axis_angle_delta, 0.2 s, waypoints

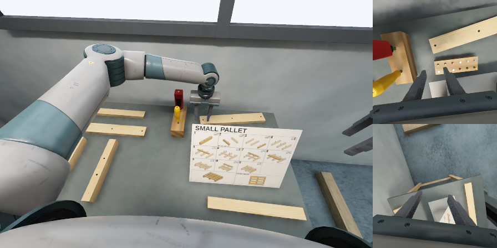R 423 -543 278, 0 0 -100, -91 40 0, 76. L 601 -36 134, 0 0 -100, -1 -100 0, 51. Base. Head 5 54. Camera 128 3 725, 59 5 -81, 9 -100 0

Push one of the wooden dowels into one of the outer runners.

left position: -0.4 -1.1 -4.4; rotation: 0.09 -0.50 0.86 0.8
base: 0.0 0.0 0.0
